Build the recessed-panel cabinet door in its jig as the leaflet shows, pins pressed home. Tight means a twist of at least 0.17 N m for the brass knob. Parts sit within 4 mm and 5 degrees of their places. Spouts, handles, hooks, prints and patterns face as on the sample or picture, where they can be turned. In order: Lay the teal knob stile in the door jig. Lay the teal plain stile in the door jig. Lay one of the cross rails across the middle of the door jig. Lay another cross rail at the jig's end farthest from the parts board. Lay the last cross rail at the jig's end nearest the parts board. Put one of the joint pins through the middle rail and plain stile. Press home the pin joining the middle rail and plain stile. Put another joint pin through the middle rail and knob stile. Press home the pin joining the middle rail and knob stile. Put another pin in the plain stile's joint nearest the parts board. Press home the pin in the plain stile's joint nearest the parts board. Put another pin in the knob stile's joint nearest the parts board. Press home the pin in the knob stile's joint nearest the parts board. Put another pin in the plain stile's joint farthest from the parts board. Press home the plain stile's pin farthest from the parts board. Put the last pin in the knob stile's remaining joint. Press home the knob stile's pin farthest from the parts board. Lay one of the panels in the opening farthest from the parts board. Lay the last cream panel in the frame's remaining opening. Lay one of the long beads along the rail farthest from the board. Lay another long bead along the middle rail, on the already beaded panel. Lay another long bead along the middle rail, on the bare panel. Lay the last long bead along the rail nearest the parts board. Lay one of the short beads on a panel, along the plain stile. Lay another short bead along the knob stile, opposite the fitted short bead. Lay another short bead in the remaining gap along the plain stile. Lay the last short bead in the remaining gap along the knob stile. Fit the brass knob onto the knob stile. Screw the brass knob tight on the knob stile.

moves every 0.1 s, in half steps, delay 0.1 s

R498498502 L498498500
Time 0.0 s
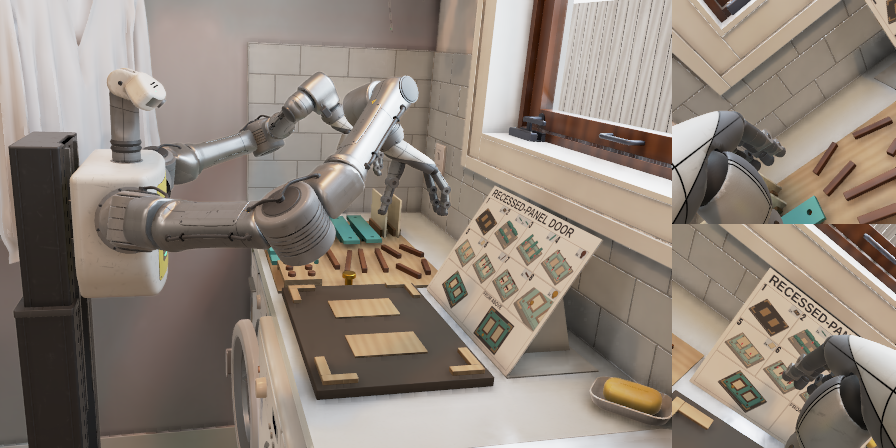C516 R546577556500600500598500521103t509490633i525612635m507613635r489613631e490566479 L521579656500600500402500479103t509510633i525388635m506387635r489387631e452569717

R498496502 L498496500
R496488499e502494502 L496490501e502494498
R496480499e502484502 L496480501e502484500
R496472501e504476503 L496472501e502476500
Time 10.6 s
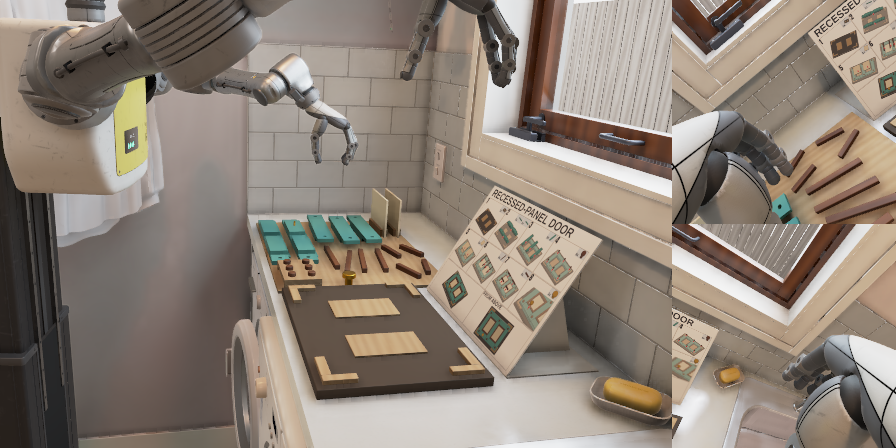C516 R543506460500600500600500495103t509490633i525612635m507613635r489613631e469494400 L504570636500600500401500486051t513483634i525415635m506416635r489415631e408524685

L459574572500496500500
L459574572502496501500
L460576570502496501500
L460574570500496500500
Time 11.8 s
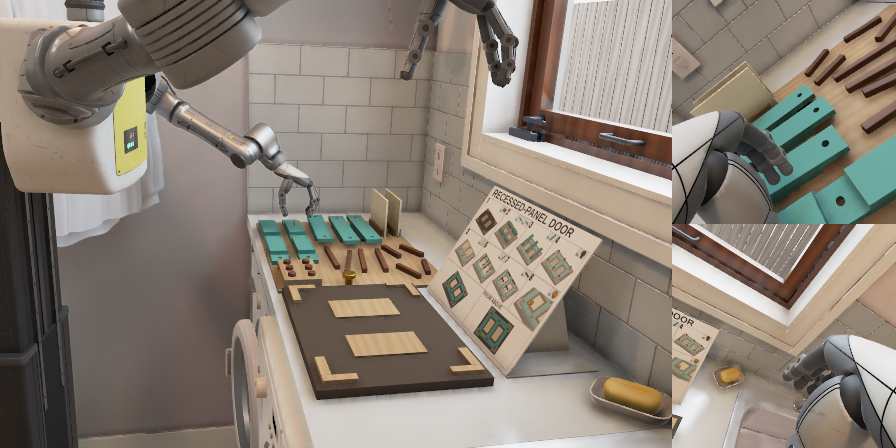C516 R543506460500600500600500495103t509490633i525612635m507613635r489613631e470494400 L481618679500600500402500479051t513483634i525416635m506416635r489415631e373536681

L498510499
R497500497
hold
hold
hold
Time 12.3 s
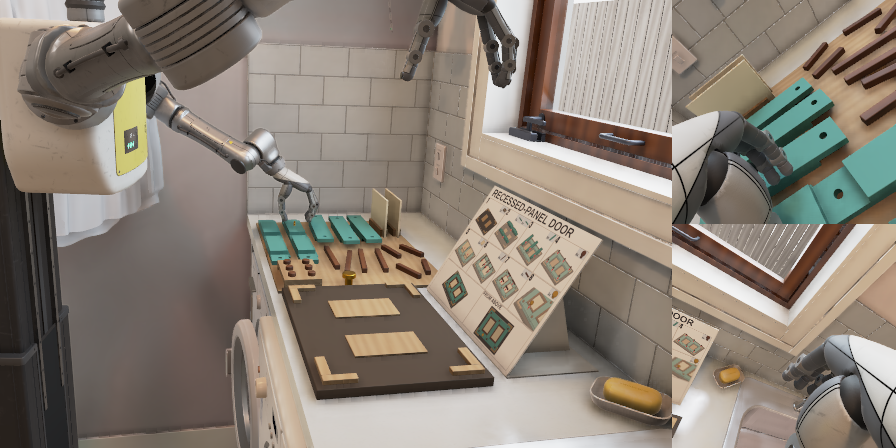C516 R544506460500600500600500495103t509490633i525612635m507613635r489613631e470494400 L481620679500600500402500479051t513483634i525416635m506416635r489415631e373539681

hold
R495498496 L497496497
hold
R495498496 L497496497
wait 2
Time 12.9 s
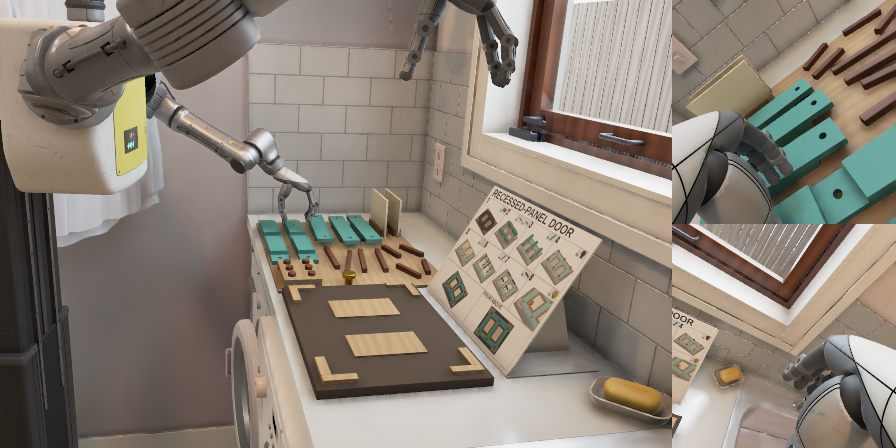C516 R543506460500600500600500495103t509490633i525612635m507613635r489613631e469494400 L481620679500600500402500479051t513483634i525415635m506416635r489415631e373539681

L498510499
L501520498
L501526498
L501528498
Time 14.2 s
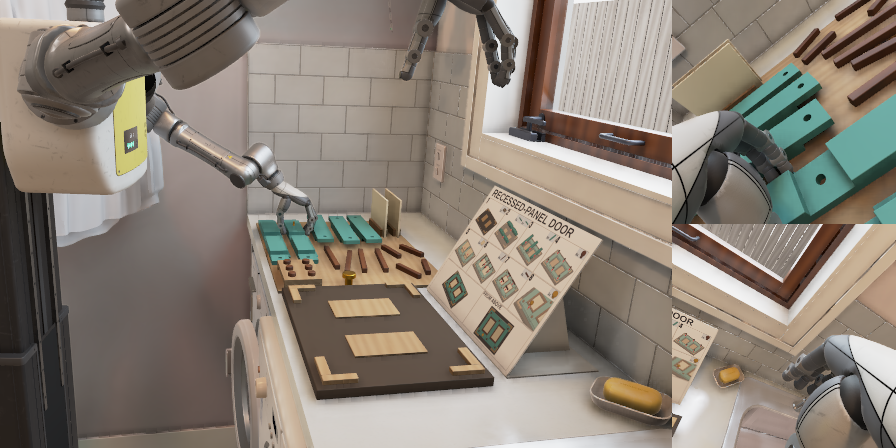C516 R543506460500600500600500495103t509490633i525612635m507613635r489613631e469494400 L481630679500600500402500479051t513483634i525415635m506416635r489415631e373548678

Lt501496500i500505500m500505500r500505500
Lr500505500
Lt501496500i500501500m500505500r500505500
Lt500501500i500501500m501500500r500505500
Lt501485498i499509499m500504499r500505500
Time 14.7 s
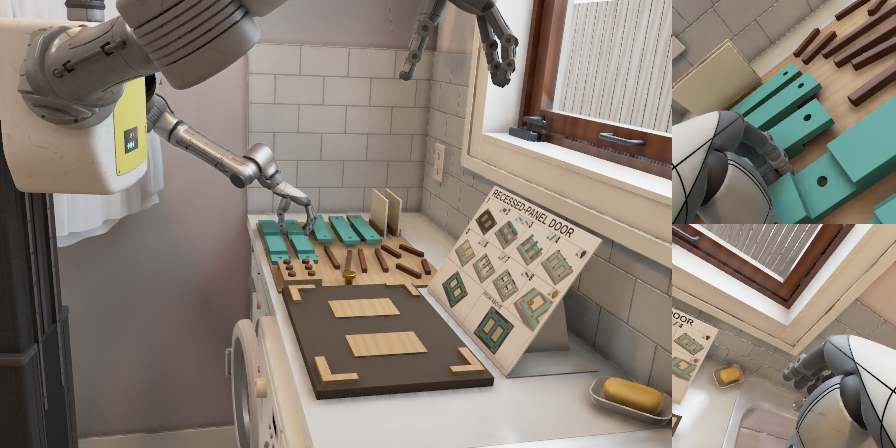C516 R543506460500600500600500495103t509490633i525612635m507613635r489613631e469494400 L481630679500600500402500479045t514480634i525419635m506420635r489420631e373548678

Lt503468492i499518496m500508498r500504499
Lt505457485i498524493m499512496r500507498
Lt504458485r500508498
Lt505457484i498525493m500514496r500507498
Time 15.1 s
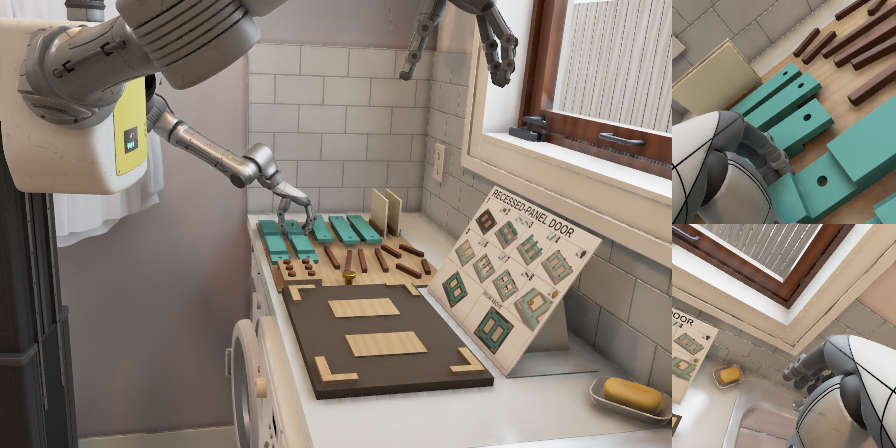C516 R543506460500600500600500495103t509490633i525612635m507613635r489613631e469494400 L481630679500600500402500479040t514478634i524421635m506421635r489421631e373548678

Lt504458484m500514496
Lt504458484
Lt504458484
L498494499t504458484
L498480499t504458484
L497460497t504458484
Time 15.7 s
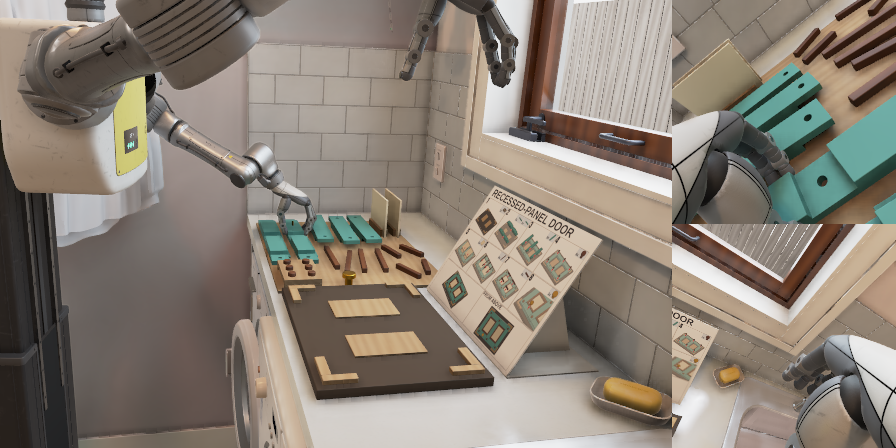C516 R543506460500600500600500495103t509490633i525612635m507613635r489613631e469494400 L481630679500600500402500479040t514478634i525421635m507421635r489421631e373548678

L499440488t504458484e504452515
L501430474t504457484e506446516
L506434448t504457484i498525492
L509448421t504457484
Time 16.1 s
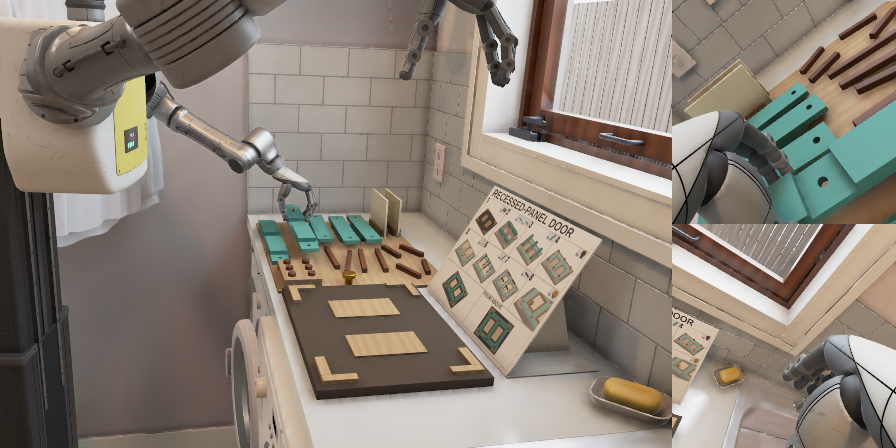C516 R543506460500600500600500495103t509490633i525612635m507613635r489613631e469494400 L481617675500600500402500479040t514478634i525421635m507421635r489421631e373539680

L513468403t504457484
L515486397t504457483
L514494395t504457483r500506499
L514498395t504457483
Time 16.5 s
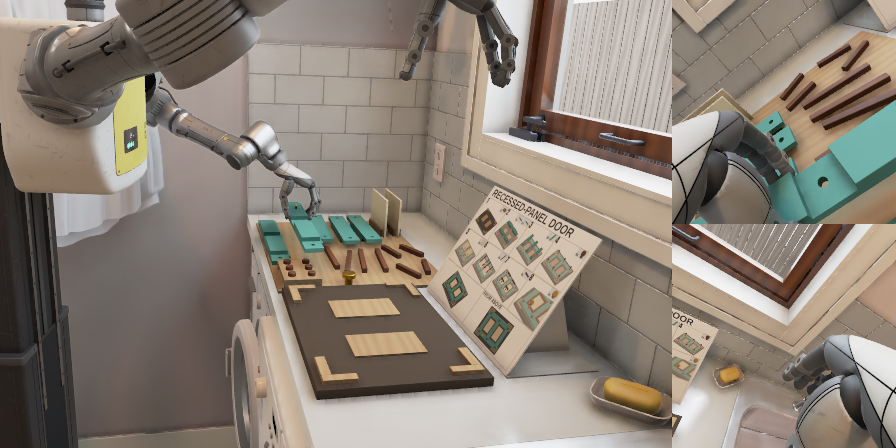C516 R543506460500600500600500495103t509490633i525612635m507613635r489613631e469494400 L484612654500600501402500478040t514478634i525421635m507421635r489421631e376544680

L514498395t504457484
L514496395t504457484
L514496395t504457484e565570472
L514498395t504457483e570570466
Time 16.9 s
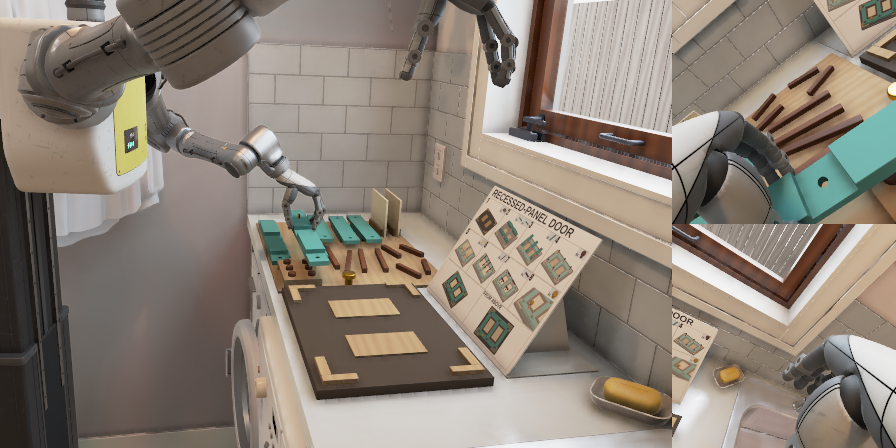C516 R543506460500600500600500495103t509490633i525612635m507613635r489613631e469494400 L488612631500600501402500478040t514478634i525421635m507421635r489421631e386561675

L512498396t504457483
L512498396t504457483
L514496396t504457483
L514496396t504457484
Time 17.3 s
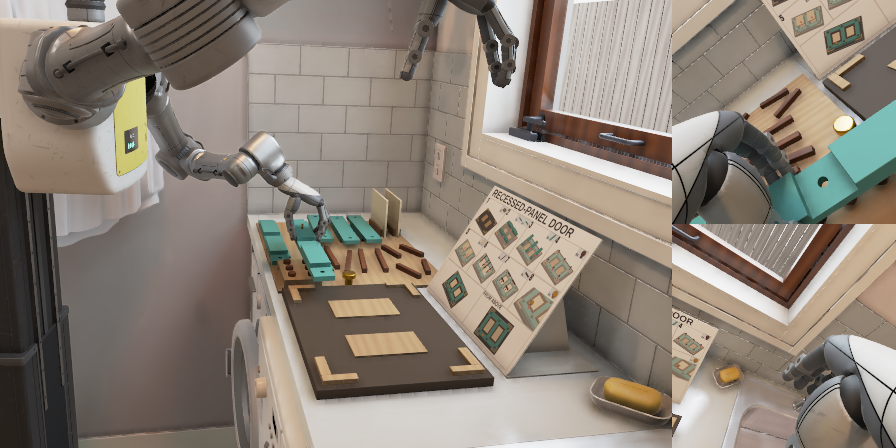C516 R543506459500600500600500495103t509490633i525612635m507613635r489613631e469494400 L491612608500600501402501478040t514478634i525421635m507421635r489421631e401577665

L514498396t503457484e578556428
L514498395t503457484e578550423
L514498396t503457483e576544418
L514498396t503457483e571538416
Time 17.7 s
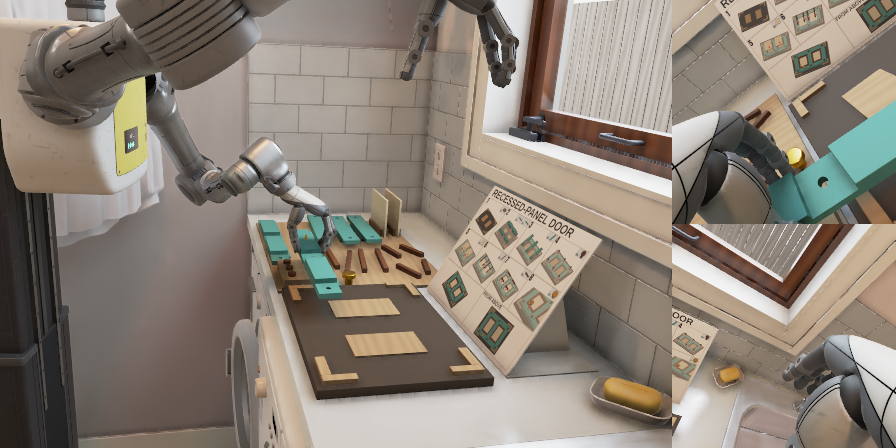C516 R543506459500600500600500495103t509490633i525612635m507613635r489613631e469494400 L495612586500600501402501478040t514478634i525421635m507421635r489421631e418590649

L514498396t503457483e566532411
L513498398t503457483e561526409
L513496398t503457483e558520410
L513496398t503457483e554514408
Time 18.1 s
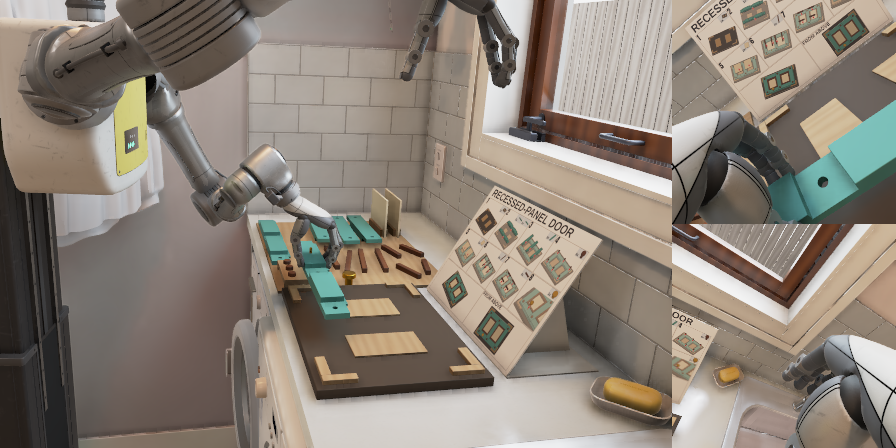C516 R543506459500600500600500495103t509490633i525612635m507613635r489613631e469494400 L498612563500600501402500478040t514478634i525421635m507421635r489421631e432597630

L513498398t503457484e548510408
L511500402t503457484e542504411
L508510418t503457483e529502432
L507522440t503457483
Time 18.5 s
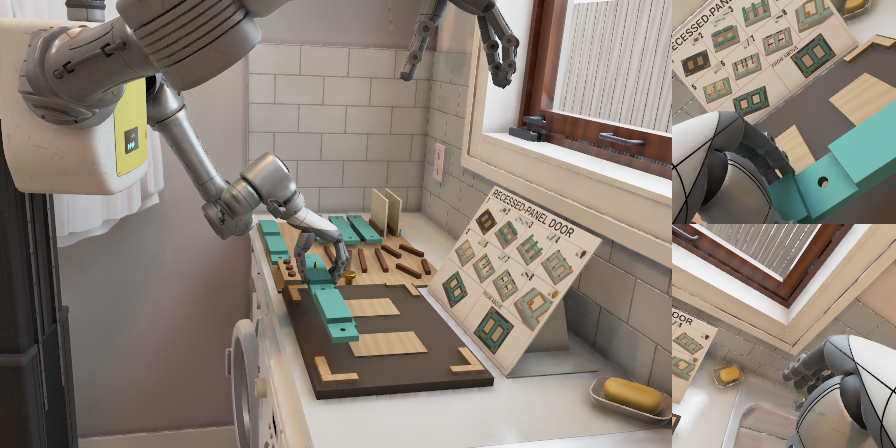C516 R543506459500600500600500495103t509490633i525612635m507613635r489613631e469494400 L502613540500600501402500479040t514478634i525421635m507421635r489421631e443600609

L503526469t503457483
L500524491t503457483
L497514503t503457483
Lt503457483
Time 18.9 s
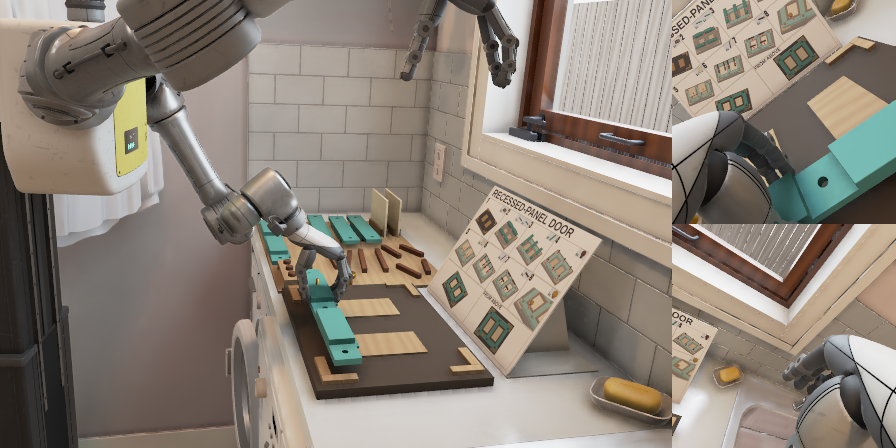C516 R543506459500600500600500495103t509490633i525612635m507613635r489613631e469494400 L503618534500600501402500479040t514478634i525421635m507421635r489421631e444601603

Lt503457483
Lt503457483
L499498502t503457483
Lt503457483
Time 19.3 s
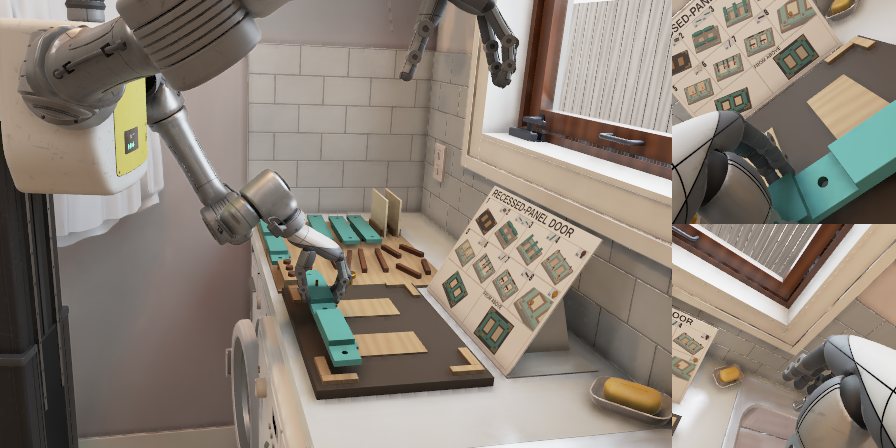C516 R543506459500600500600500495103t509490633i525612635m507613635r489613631e469494400 L503619534500600500402500479040t514478634i525421635m507421635r489421631e443601603

L498502504t503457483
L499512506498502499500t503457483
L500520509t503457483
L501520507497502501500t503457483
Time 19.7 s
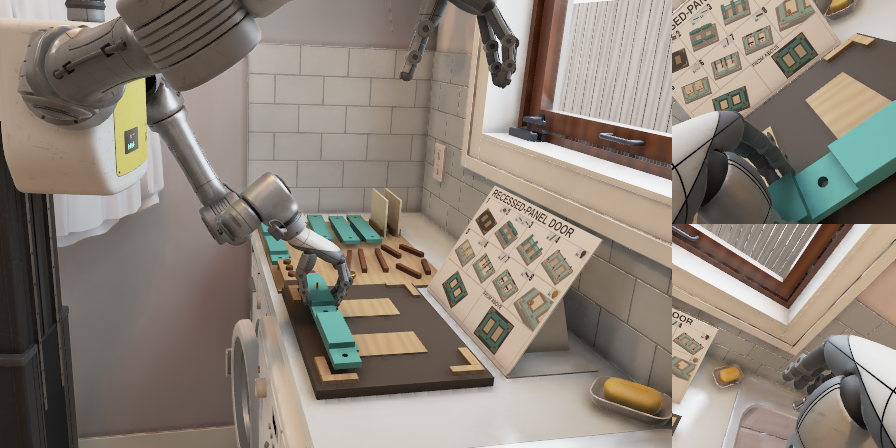C516 R543506459500600500600500495103t509490633i525612635m507613635r489613631e469494400 L503621535500600500402500480040t514478634i525421635m507421635r489421631e442601604

L501512503t503457483
L500506496t503457483
L500504496496500498500t503457483
L497508501493500497500t503457483
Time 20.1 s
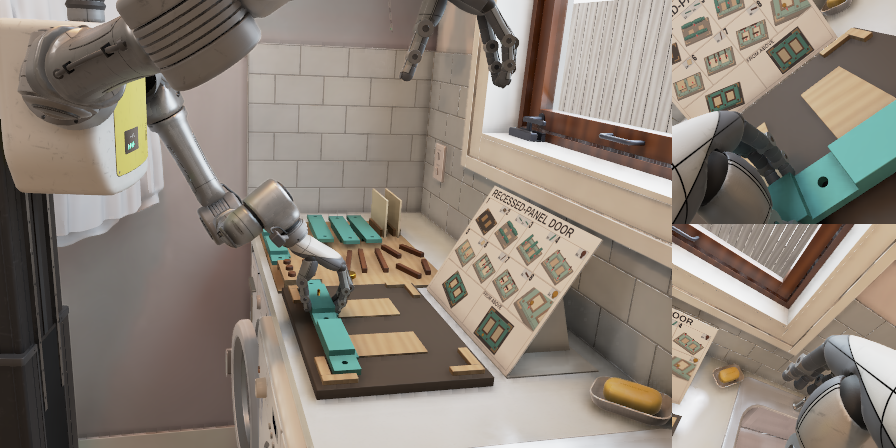C516 R543506459500600500600500495103t509490633i525612635m507613635r489613631e469494400 L504624534500600499402499480040t514478634i525421635m507421635r489421631e441602605

L494508504493500497500t503457483
L488504501t502457483
L488502501t502457483e499498506
L495506502t502457483
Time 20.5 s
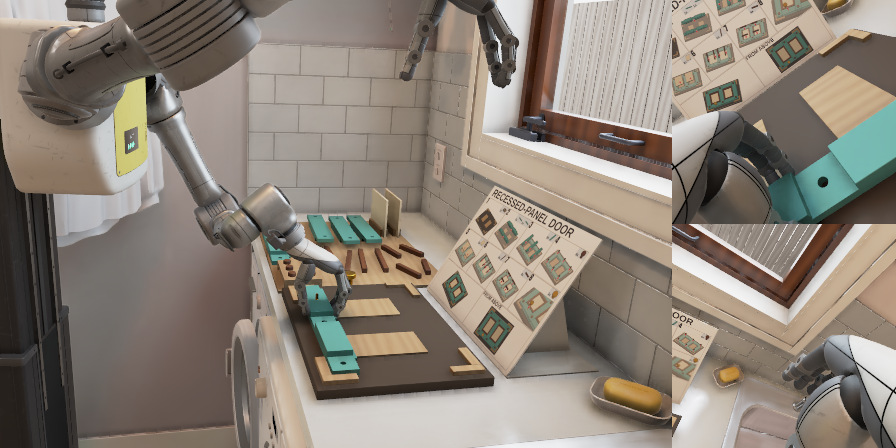C516 R543506459500600500600500495103t509490633i525612635m507613635r489613631e469494400 L502626534501600496402500480040t514478634i525421635m507421635r489421631e439603607

L498506504t502458484i497526492
L498502505t502458484
Lt502457483
Lt502457484
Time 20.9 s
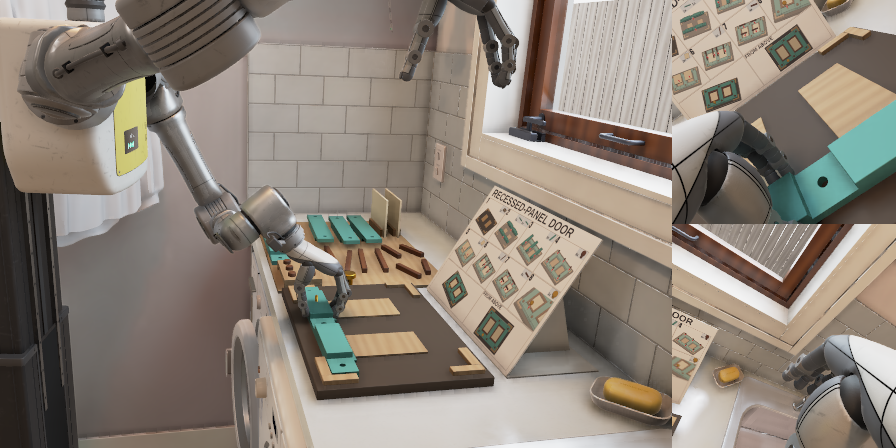C516 R543506459500600500600500495103t509490633i525612635m507613635r489613631e469494400 L502627534501600496402500480040t514478634i524421635m507421635r489421631e438602608

Lt502457484
L499498502t502457483
Lt502457483
Lt502457483
L497498503t502457483m500513496
L497498501t502457483
Lt502457483
Lt502457483
Lt502457483
Lt500469491i499518496m500510498r500504500
Lt500491498i500505499m500503499r500501500
Lt500501500i500499500m500499500r500499500
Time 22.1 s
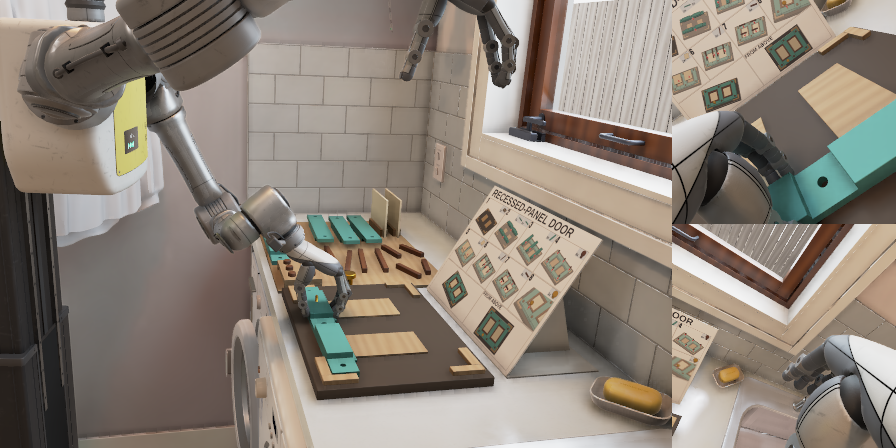C516 R543506459500600500600500495103t509490633i525612635m507613635r489613631e469494400 L503627534501600496402500480041t514478634i524421636m507421635r489421631e439602607

hold
Li500499500m500499500r500499500
Lt500499500m500499500r500499500
Lt500502500i500497500m500497500r500497500
Lt499506500i500493500m500494500r500494500
Li500494500
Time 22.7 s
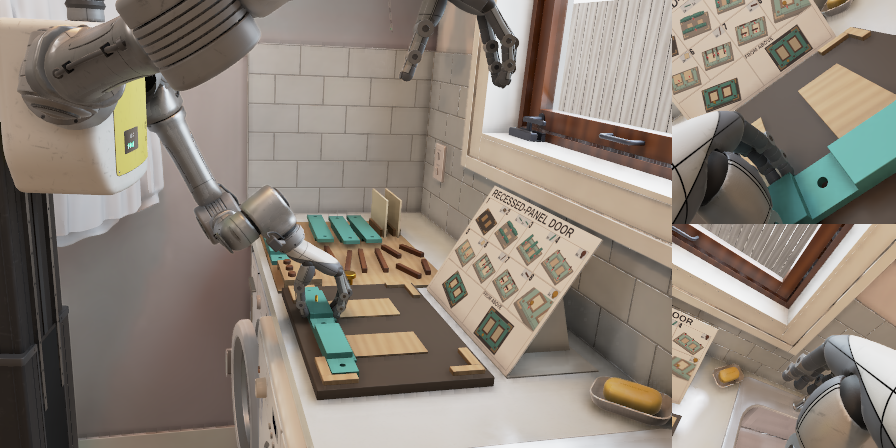C516 R543506459500600500600500495103t509490633i525612635m507613635r489613631e469494400 L503627534501600496402500480046t513481634i524418636m507418635r489419631e439602607

Lt500502500i500498500m499498500r500498500
Lt500499500i500502500m499501500
Lt500498500
Lt500498500
Lm500501500
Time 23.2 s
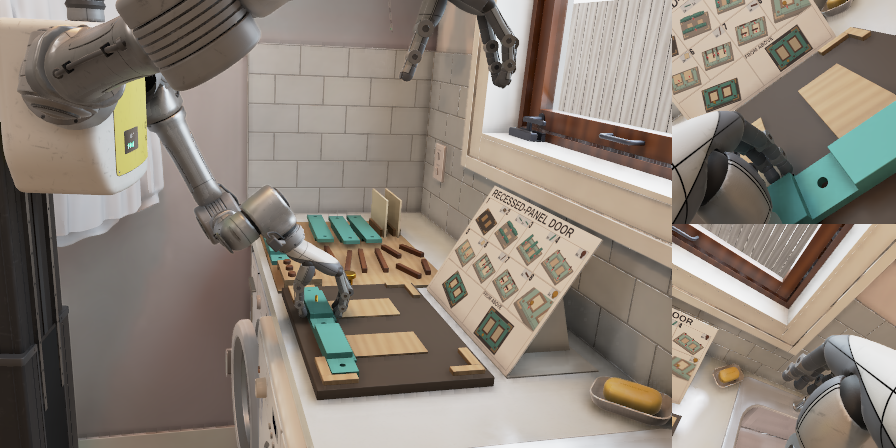C516 R543506459500600500600500495103t509490633i525612635m507613635r489613631e469494400 L503627534501600496402500480052t513483634i524415636m506415635r489415631e439602607

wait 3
L498500505
hold
L498498505
hold
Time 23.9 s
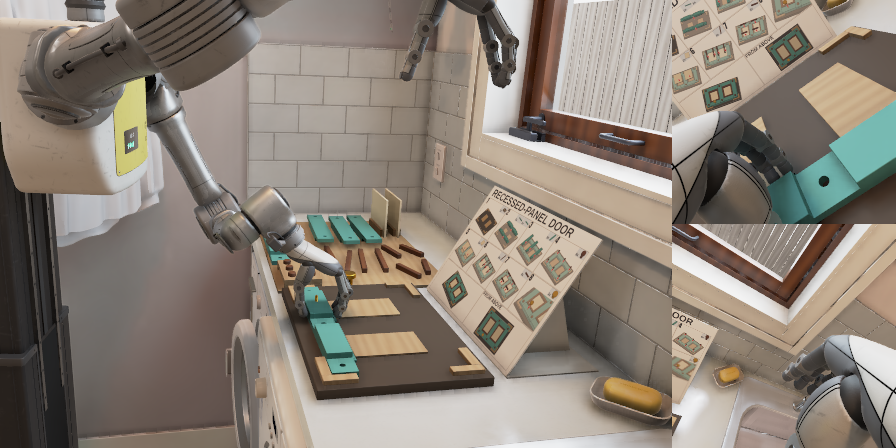C516 R543506459500600500600500495103t509490633i525612635m507613635r489613631e469494400 L503627535501600496402500480051t513483634i524415636m506416635r489415631e438602608

hold
hold
L497480501
L496462505500502500500
L493452516500504500500
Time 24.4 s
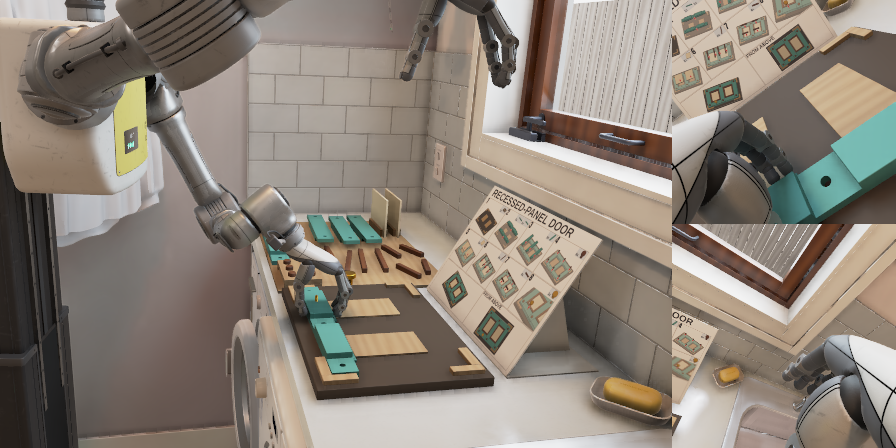C516 R543506459500600500600500495103t509490633i525612635m507613635r489613631e469494400 L502625535501600496402500480051t513483634i524415636m506416635r489415631e439602608

L490452533500508500500
L486466546500520500500e504482559
L483482554502532501500
L484492556502536501500
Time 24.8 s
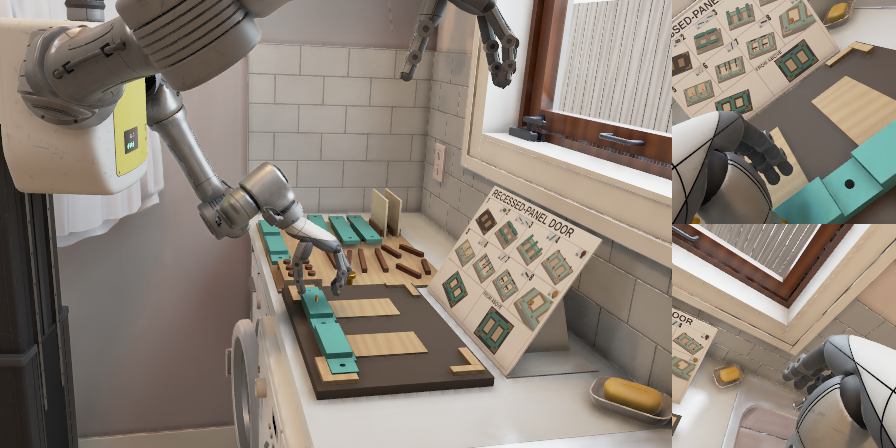C516 R543506459500600500600500495103t509490633i525612635m507613635r489613631e469494400 L501616541501600496401500488051t513483634i524415636m506416635r489415631e440600614

L483498554500536500500
L484500550500536500500
L485498548500536500500
L484498550499536502500
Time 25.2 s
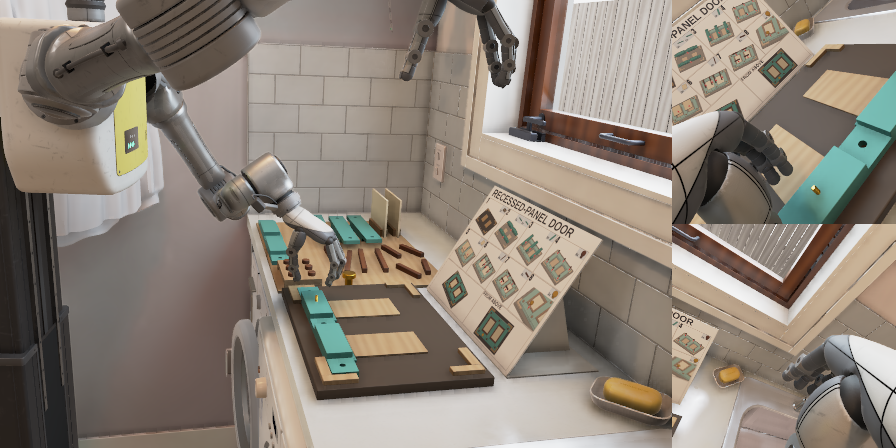C516 R543506459500600500600500495103t509490633i525612635m507613635r489613631e469494400 L497616552500600497401500516051t513483634i524415636m506416635r489415631e436594634

L483500552499536502500
L483500552500536500500e482436584
L486498551498536499500
L486498551498536499500
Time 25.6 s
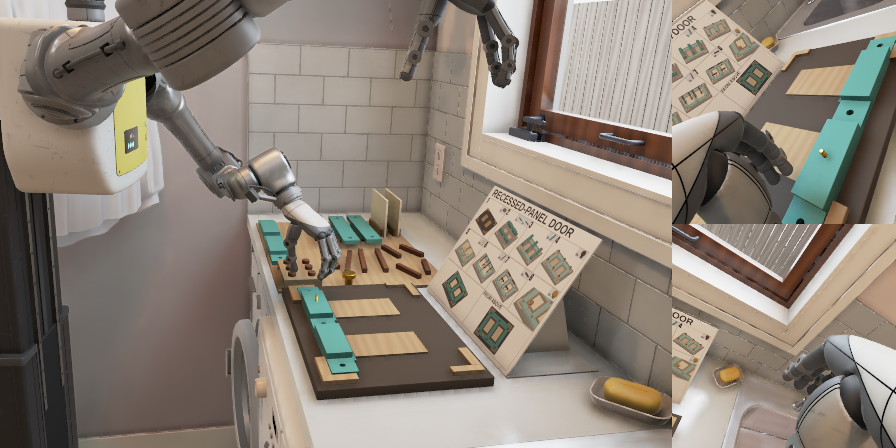C516 R543506459500600500600500495103t509490633i525612635m507613635r489613631e469494400 L494616563499600497410500543051t513483634i524415636m506416635r489415631e431582652

L484498550500536500500
L484498550500536500500
L485498548500536500500
L485500548500536500500
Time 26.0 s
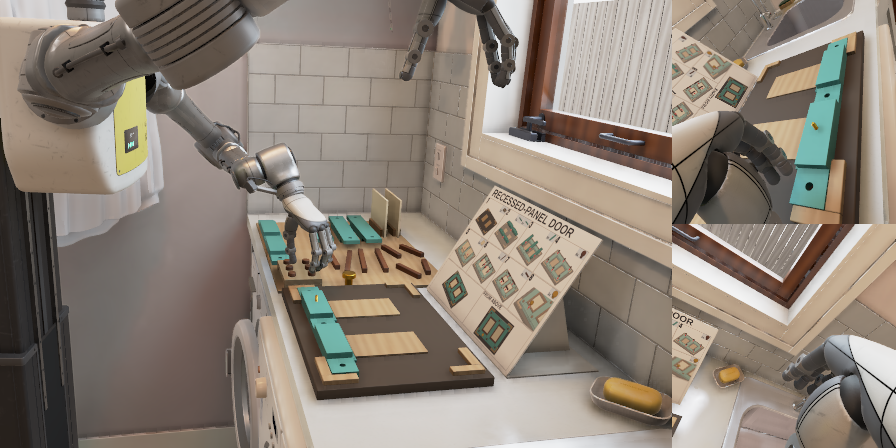C516 R543506459500600500600500495103t509490633i525612635m507613635r489613631e469494400 L491616574498600498425500566051t513483634i524415636m506416635r489415631e427566667

L484500550500536500500
L486500551499538502500
L484500550501538503500
L487498549500536500500
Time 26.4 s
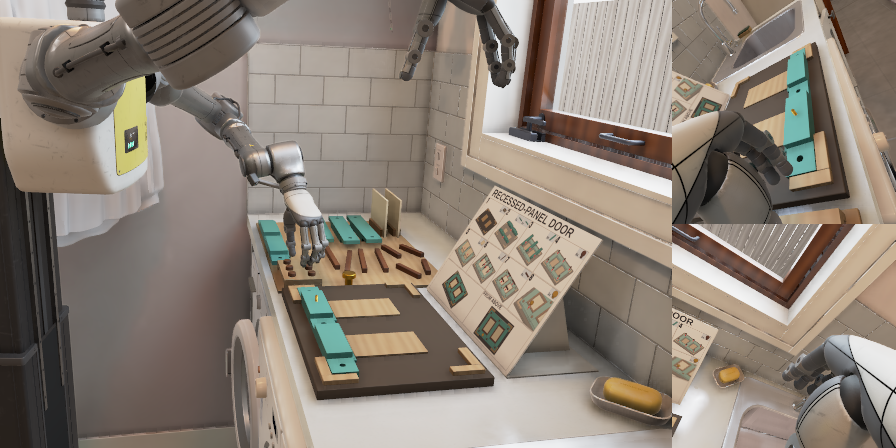C516 R543506459500600500600500495103t509490633i525612635m507613635r489613631e469494400 L488616585498600498447500585051t513483634i524415636m506416635r489415631e426547677

L487500549500536500500
L484500550502536501500
L484498550502536501500
L485498548500536500500
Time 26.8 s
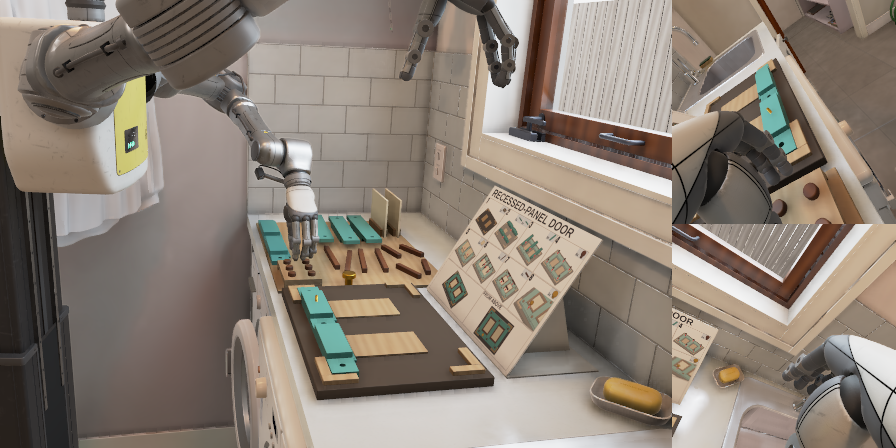C516 R543506459500600500600500495103t509490633i525612635m507613635r489613631e469494400 L485616596498600499472500596051t513483634i524415636m506416635r489415631e427531681

L485500548500538500500
L483500547501538503500
L483500547501538503500
L485498548502538501500
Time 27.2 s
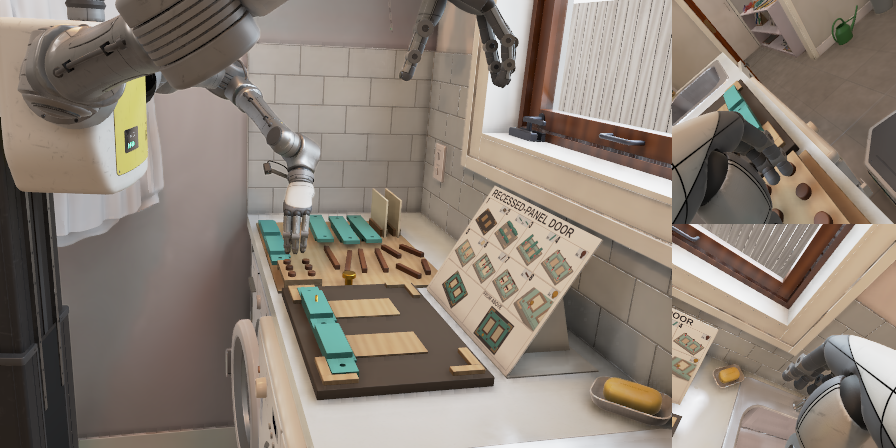C516 R543506459500600500600500495103t509490633i525612635m507613635r489613631e469494400 L482616606499600499499501600051t513483634i524415636m506416635r489415631e428523682

L485498548502538501500
L483500547501538503500
L483500547501538503500
L485500548502538501500
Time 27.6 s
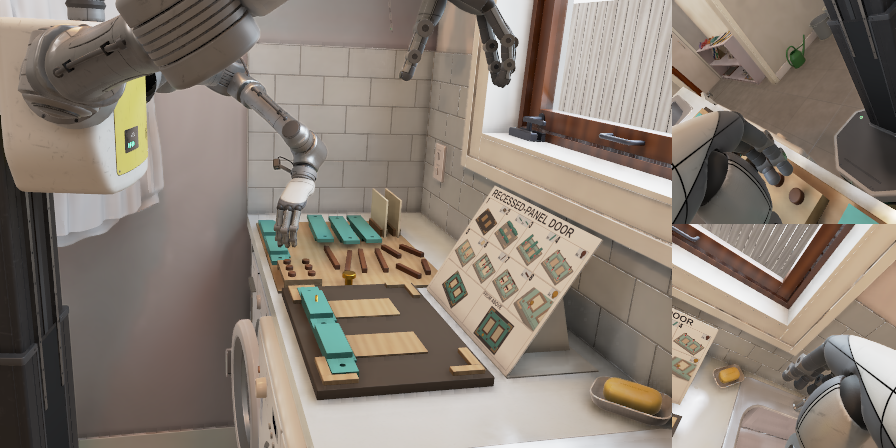C516 R543506459500600500600500495103t509490633i525612635m507613635r489613631e469494400 L479616617499600500527501596051t513483634i524415636m506416635r489415631e427521682

L484500550502538501500
L484500550502538501500
L485500548502538501500
L483500547502536501500
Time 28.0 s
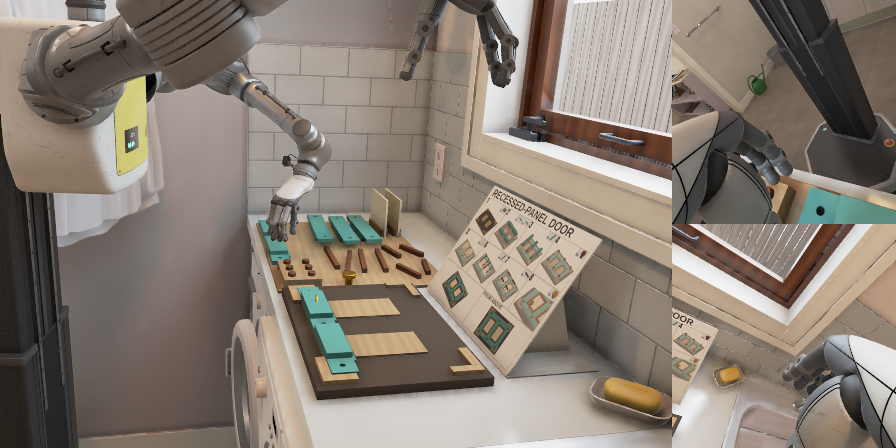C516 R543506460500600500600500495103t509490633i525612635m507613635r489613631e469494400 L476616628500600500553501585051t513483634i524415636m506416635r489415631e427521682

L482500549502536501500
L482500549502538501500
L484500550502538501500
L485500548502538501500
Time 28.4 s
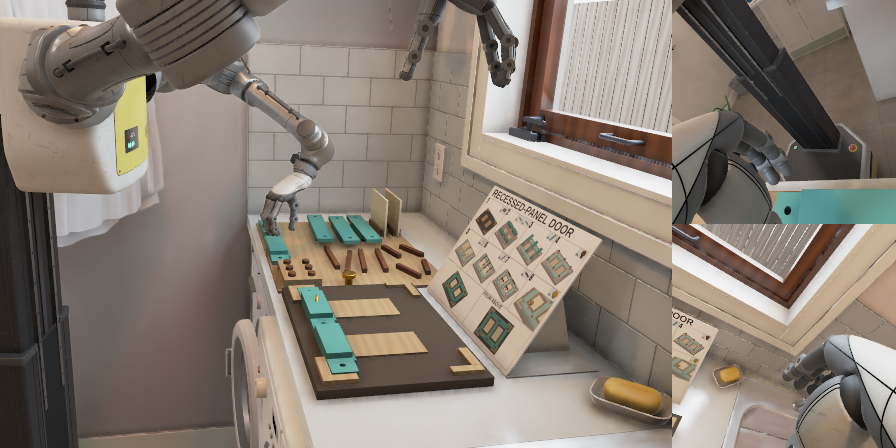C516 R543506460500600500600500495103t509490633i525612635m507613635r489613631e469494400 L473616638500600499574500567051t513483634i524415636m506416635r489415631e427520682

L485500548502538501500
L484500550502538501500e507494499
L482500549502538501500e505496498
L484504545502536501500
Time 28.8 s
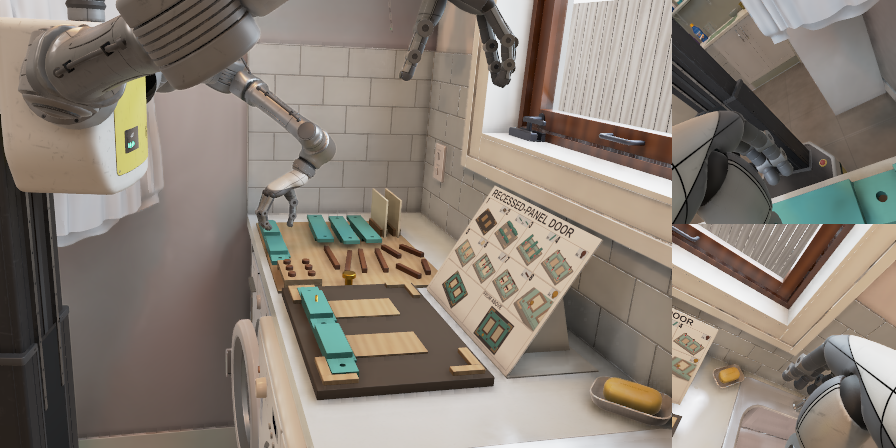C516 R543506460500600500600500495103t509490633i525612635m507613635r489613631e469494400 L470616649500600499590500544051t513483634i524415636m506416635r489415631e426519682

L486510542503532499500
L489522526503520499500
L495524511502510501500
L497516501
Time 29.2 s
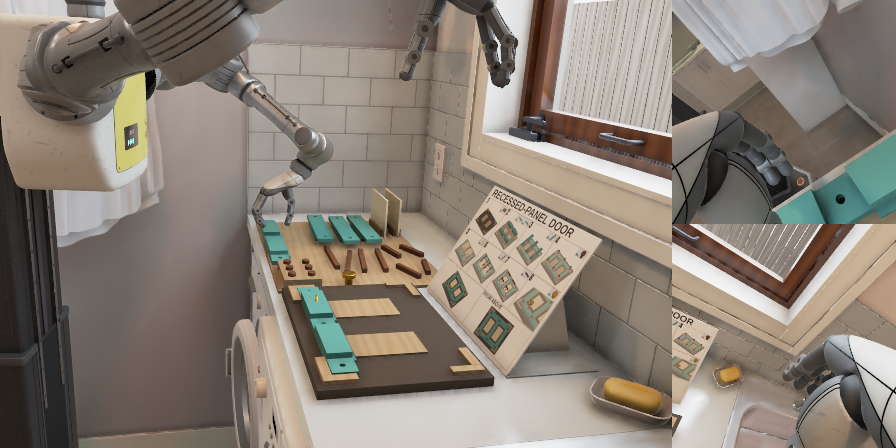C516 R543506460500600500600500495103t509490633i525612635m507613635r489613631e469493399 L467618658500600499597500523051t513483634i524415636m506416635r489415631e425519682

hold
hold
hold
hold
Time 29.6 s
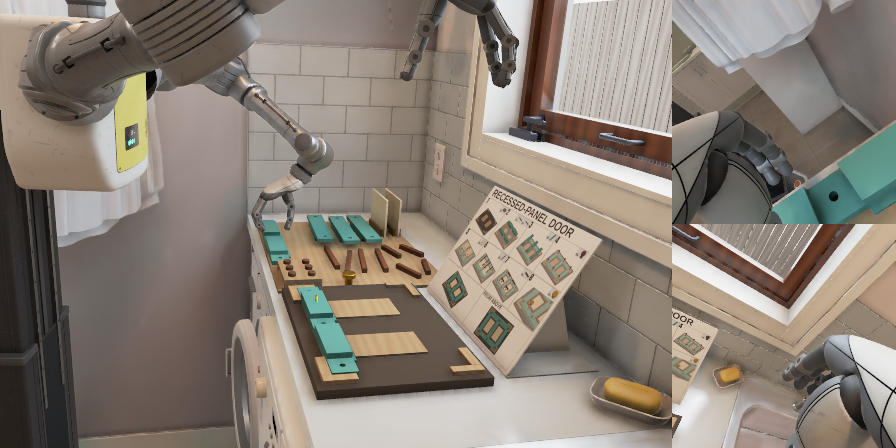C516 R543506460500600500600500495103t509490633i525612635m507613635r489613631e469493399 L467621658500600499598500521051t513483634i524415636m506416635r489415631e426521682

hold
hold
L499498497
hold
hold
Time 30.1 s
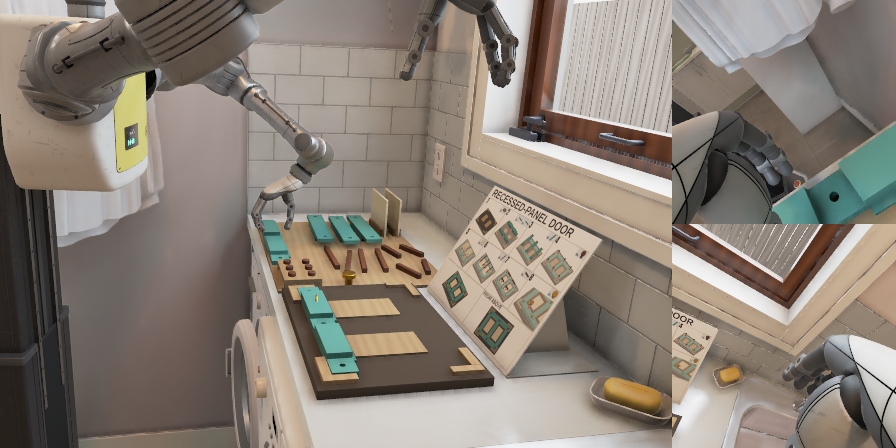C516 R543506460500600500600500495103t509490633i525612635m507613635r489613631e469493399 L467620658500600500598500521051t513483634i524415636m506416635r489415631e426521682

hold
L498512495
L499524493
L498532495
L499532497
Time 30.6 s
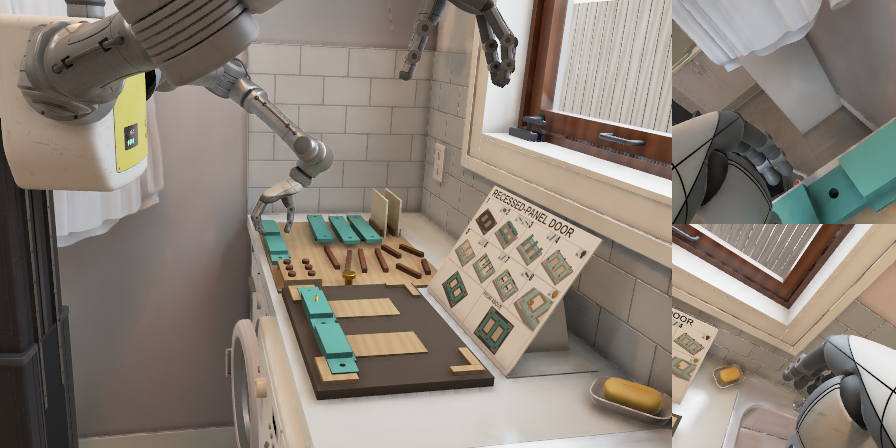C516 R543506460500600500600500495103t509490633i525612635m507613635r489613631e469493399 L467623657500600499598500521051t513483634i524415636m506416635r489415631e427523682

L498528499
L496520498
L496510498
hold
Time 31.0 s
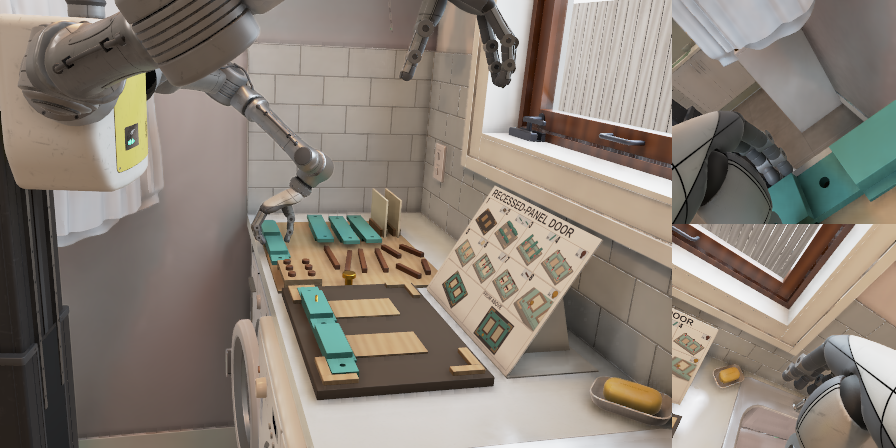C516 R543506460500600500600500495103t509490633i525612635m507613635r489613631e469493399 L468630657500600499598500521051t513483634i524415636m506416635r489415631e428527681

hold
hold
Lt501497500i500504500m500503500r500503500
Lt501495500i500505500m500505500r500505500
Li500505500m500505500r500505500
